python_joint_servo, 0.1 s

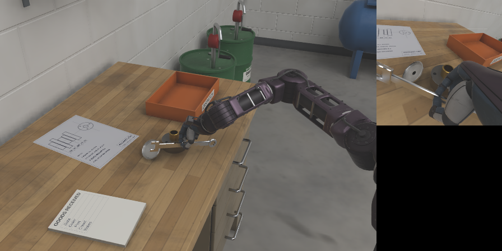R joints 52 97 -55 112 48 -82 128, 403 -540 66, 45 -7 -89, -15 -99 0, 0, tips 14 27 90, 16 40 91, 5 38 52, -9 35 47, -18 35 43. Torso joints 585. Camera 768 326 736, -35 -77 -54, -91 41 0
arm.servo_j([0.913, 1.692, -0.963, 1.947, 0.839, -1.439, 2.236])
arm.gripper.move(0.000)
arm.move_thumb(0.014, 0.027, 0.090)
arm.move_index(0.016, 0.040, 0.091)
arm.move_middle(0.005, 0.038, 0.052)
arm.move_ring(-0.009, 0.035, 0.047)
arm.move_little(-0.018, 0.035, 0.043)
torso.move(0.585)

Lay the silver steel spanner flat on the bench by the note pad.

arm.servo_j([0.399, 1.667, -0.450, 1.906, 0.904, -1.450, 2.274])
arm.move_thumb(0.016, 0.039, 0.084)
arm.move_index(0.020, 0.028, 0.081)
arm.move_ring(-0.009, 0.036, 0.047)
